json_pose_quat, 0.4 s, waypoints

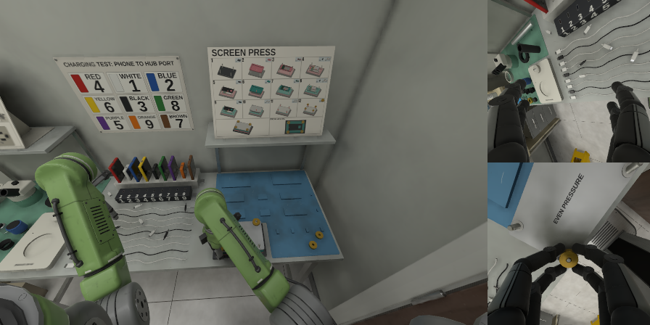R 380 99 70, 0 0 -100, -78 -63 0, 9, tips 19 -12 145, 18 13 145, -18 12 145, -18 -11 145. L 417 505 223, 19 47 -86, -26 -82 -50, 126, tips 18 74 147, 18 -74 146, -18 -74 146, -18 74 147. Base. Camera 116 5 719, 74 3 -67, 4 -100 0
{"right": {"position": [0.380, 0.099, 0.070], "rotation": [0.002, 0.903, -0.430, -0.002], "gripper": 0.009, "thumb": [0.019, -0.012, 0.145], "index": [0.018, 0.013, 0.145], "middle": [-0.018, 0.012, 0.145], "ring": [-0.018, -0.011, 0.145]}, "left": {"position": [0.417, 0.505, 0.223], "rotation": [0.255, -0.953, 0.151, -0.061], "gripper": 0.126, "thumb": [0.018, 0.074, 0.147], "index": [0.018, -0.074, 0.146], "middle": [-0.018, -0.074, 0.146], "ring": [-0.018, 0.074, 0.147]}, "base": [0.000, 0.000, 0.000]}

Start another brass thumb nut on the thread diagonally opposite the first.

{"right": {"position": [0.379, 0.100, 0.070], "rotation": [-0.001, 1.000, -0.002, -0.003], "gripper": 0.008, "middle": [-0.018, 0.013, 0.145], "ring": [-0.018, -0.011, 0.144]}, "left": {"middle": [-0.018, -0.074, 0.147]}}
